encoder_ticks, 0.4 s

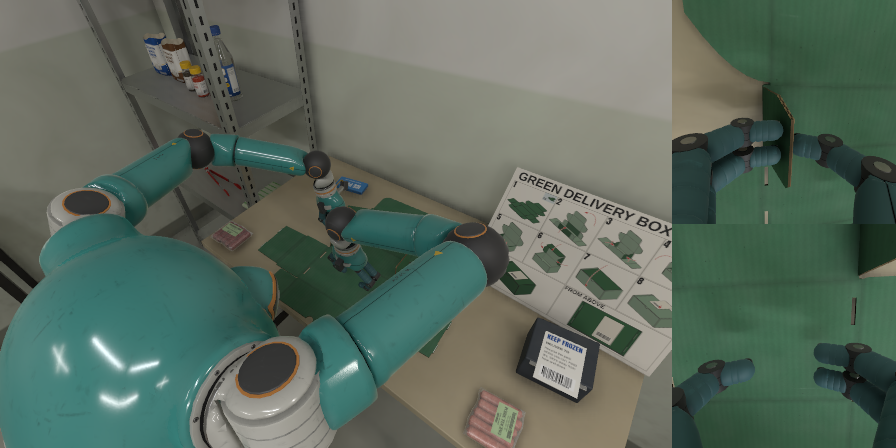R joints 95 38 -94 107 -108 67 2, 424 -28 825, 16 3 -99, 2 -100 -3, 47, tips 0 -32 129, 12 31 130, -12 32 131. L joints 83 46 -78 84 -94 65 -35, 536 106 827, 8 -19 -98, -1 -98 19, 6, tips 0 13 130, 12 -9 131, -12 -10 131. Torso joints 470. Base. Camera -14 -390 1573, 53 49 -70, 63 -78 -7
3126,2478,976,3260,824,2810,2076,47,0,-32,129,12,31,130,-12,32,131,2988,2573,1159,3004,973,2790,1650,6,0,13,130,12,-9,131,-12,-10,131,470,0,0,2048

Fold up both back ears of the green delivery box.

3081,2403,942,3200,755,2801,2116,46,0,-32,130,12,31,130,-12,32,131,3023,2544,1104,3008,872,2827,1737,0,0,5,124,12,-1,127,-12,-2,127,470,0,0,2048
